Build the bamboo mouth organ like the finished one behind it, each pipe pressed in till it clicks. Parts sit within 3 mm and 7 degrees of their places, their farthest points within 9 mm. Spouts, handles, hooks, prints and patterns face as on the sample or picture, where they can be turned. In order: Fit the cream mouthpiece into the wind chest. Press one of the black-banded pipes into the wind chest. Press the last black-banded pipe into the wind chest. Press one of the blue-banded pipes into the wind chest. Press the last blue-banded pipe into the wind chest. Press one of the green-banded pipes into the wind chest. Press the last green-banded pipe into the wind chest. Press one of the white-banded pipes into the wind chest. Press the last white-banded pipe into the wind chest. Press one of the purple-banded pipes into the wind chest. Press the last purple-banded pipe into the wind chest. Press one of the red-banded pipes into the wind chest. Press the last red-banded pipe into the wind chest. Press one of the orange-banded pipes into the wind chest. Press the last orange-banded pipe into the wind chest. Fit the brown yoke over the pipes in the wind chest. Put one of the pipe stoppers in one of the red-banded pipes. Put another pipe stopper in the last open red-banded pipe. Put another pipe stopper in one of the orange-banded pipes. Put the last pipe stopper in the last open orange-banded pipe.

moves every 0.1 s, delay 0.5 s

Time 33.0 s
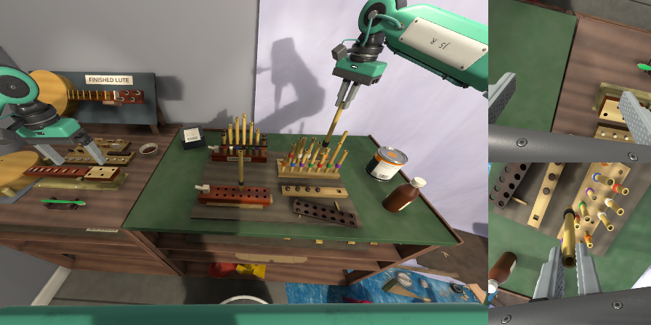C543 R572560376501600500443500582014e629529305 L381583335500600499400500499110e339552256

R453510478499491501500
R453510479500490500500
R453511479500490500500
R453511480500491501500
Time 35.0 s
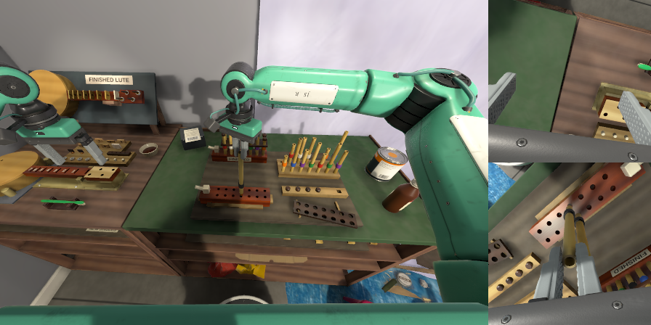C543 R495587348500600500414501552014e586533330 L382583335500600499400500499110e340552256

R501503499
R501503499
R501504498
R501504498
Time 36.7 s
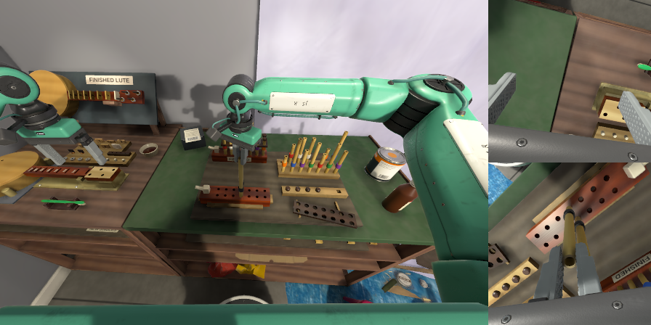C543 R495593348500600500414500552014e587536331 L382583335500600499400500499110e340552256

R501496499
hold
hold
hold
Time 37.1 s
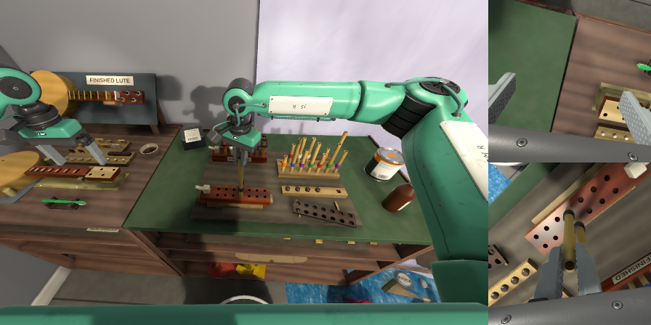C543 R495595349500600500414500552014e587537332 L382583336500600499400500499110e340552257

hold
R501498499
R501498499500501501513
hold
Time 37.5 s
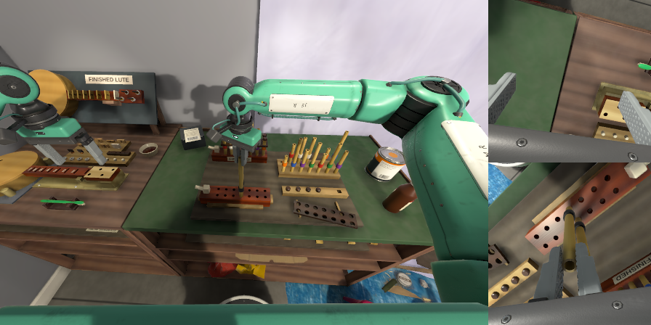C543 R495594348500600499414500552014e587537330 L382583335500600499400500499110e340551255

hold
hold
R501499499
R501498499
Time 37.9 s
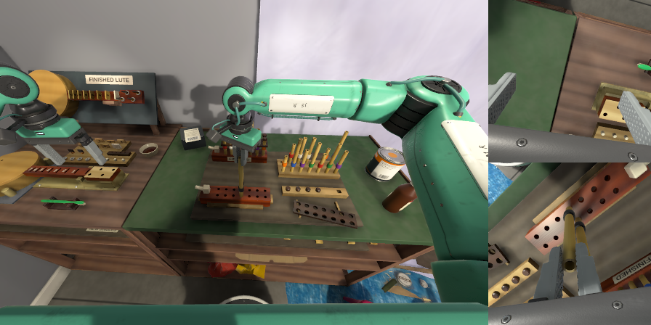C543 R495594348500600499414500552014e587537331 L382583335500600499400500499110e340552255

R502496499
R502489499
R502482499
R506482501
R513486506500502500500
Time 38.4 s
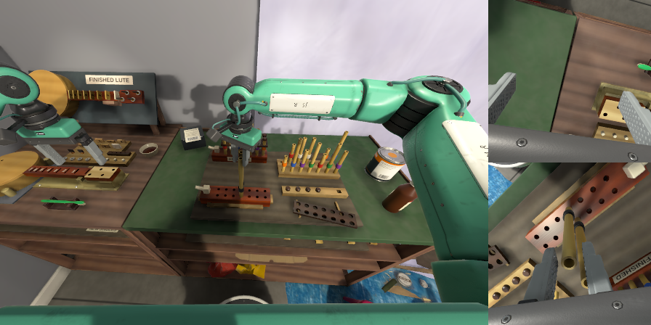C543 R495594348499600500415500552027e587537331 L382583335500600499400500499110e340552256

R524490514500506500500
R535493520500511500500
R543496525500514500500
R546497527501516499500e526499489
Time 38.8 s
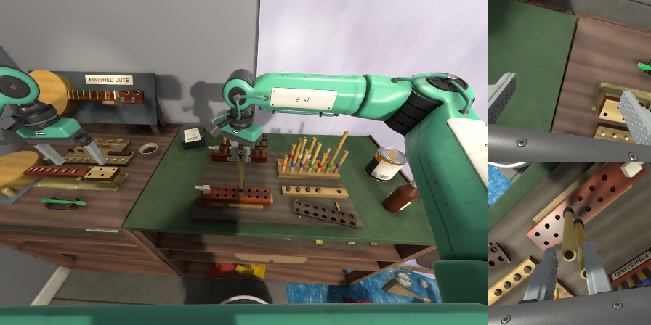C543 R495590348499600500415500552027e587535330 L382583335500600499400500499110e340552255

R547498527501516499500e525498488
R544499526500515500500
R538500523500513500500
R534502521500511500500
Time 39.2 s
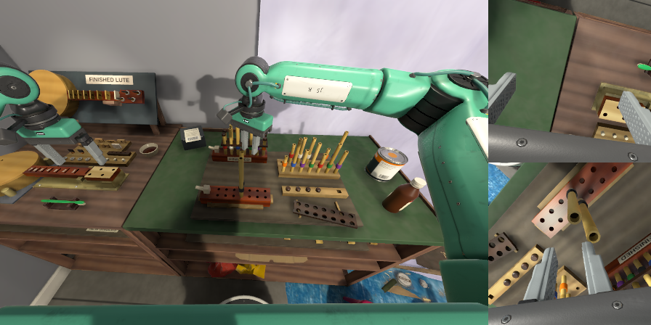C543 R505585354499600500420500560027e595533328 L382583335500600499400500499110e340552256

R535506522500512499500
R538510524501513499500
R540513525501514500500
R541516525500515500500
